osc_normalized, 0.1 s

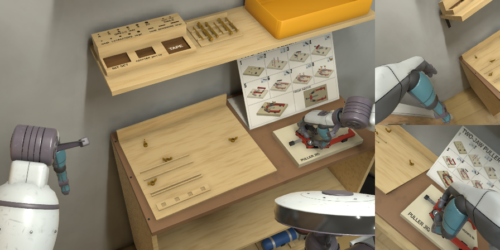R 629 -352 45, -1 0 -100, 98 17 -1, 10, tips 24 36 133, 26 80 135, 9 54 93. L 643 495 317, 0 0 -100, -100 0 0, 119, tips 22 14 152, 30 -130 154, 6 -130 154. Base. Camera -136 444 1195, 64 -26 -72, -40 -92 -2

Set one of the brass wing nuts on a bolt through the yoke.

[0.000, 0.000, 0.069, 0.000, 0.000, 0.000, 0.82, 0.000, 0.000, 0.000, 0.000, 0.000, 0.000, 0.000, 0.000, 0.000, 0.000, 0.000, 0.000, 0.000, 0.000, 0.000, -1.00, 0.000, 0.000, 0.000, 0.000, 0.000, 0.000, 0.000, 0.000, 0.000, 0.000, 0.000, 0.000]
